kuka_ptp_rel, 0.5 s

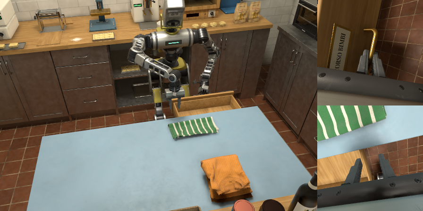R joints 101 17 -110 68 -78 75 49, 561 -92 893, 10 0 -99, 0 -100 0, 40. L joints -35 34 -15 127 -165 31 -67, 306 163 694, 67 -38 -64, -69 -1 -72, 10. Torso joints 347. Base. Camera 1832 -397 1932, -78 12 -62, 18 98 -2

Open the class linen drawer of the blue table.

L: PTP_REL {A1 -3.46, A2 -1.11, A3 1.42, A4 1.07, A5 0.01, A6 -1.21, A7 -2.04}
L: GRIP(4.9)
